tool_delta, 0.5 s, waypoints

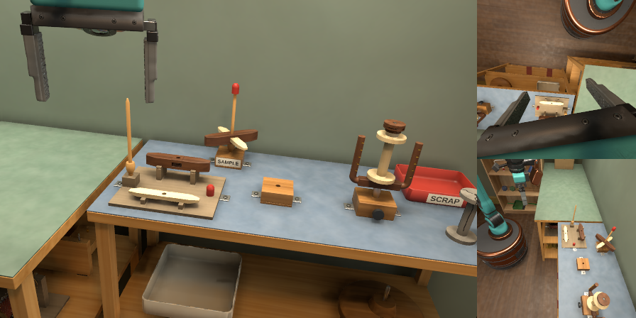R -158 138 453, 0 100 0, -98 0 -20, 110. Camera 453, 3 43 90, 100 -8 0

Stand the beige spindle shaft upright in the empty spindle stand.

R326509549516449543500
